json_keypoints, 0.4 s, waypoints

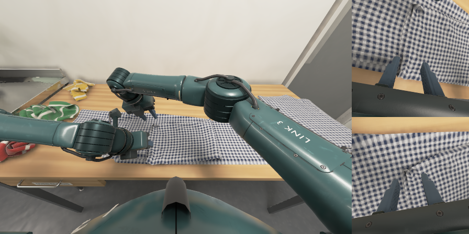R 507 117 913, 25 -24 -94, 0 -97 25, 40. L 364 115 907, 49 -22 -84, 0 -97 26, 40. Base. Head 0 43. Camera 112 1 1282, 73 0 -68, 0 -100 0
{"right": {"points": [477.6, 146.6, 1025.8, 507.2, 146.7, 905.6, 507.0, 88.2, 920.8]}, "left": {"points": [305.2, 141.6, 1008.6, 364.0, 85.9, 915.1, 363.7, 144.1, 899.7]}, "base": [0.0, 0.0, 0.000], "head": [0.001, 0.752]}

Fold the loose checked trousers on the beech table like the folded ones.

{"right": {"points": [480.6, 6.3, 1068.3, 505.1, 37.7, 951.1, 504.9, -22.7, 950.4]}, "left": {"points": [303.8, 25.0, 1050.5, 360.7, -5.0, 944.9, 360.4, 55.2, 944.8]}, "base": [0.0, -0.2, 0.000]}
